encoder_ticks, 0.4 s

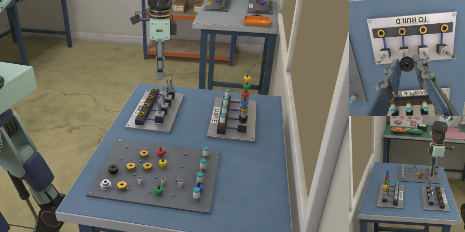R joints -13 42 38 89 -28 59 41, 456 341 154, -1 0 -100, -30 95 0, 26. Torso joints 397. Base. Camera 863 -750 673, -27 82 -51, 95 31 0
1900,2528,2480,3059,1724,2722,2515,26,397,0,0,2048

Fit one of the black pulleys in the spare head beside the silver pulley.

1809,2582,2435,2967,1733,2734,2647,20,398,0,0,2048
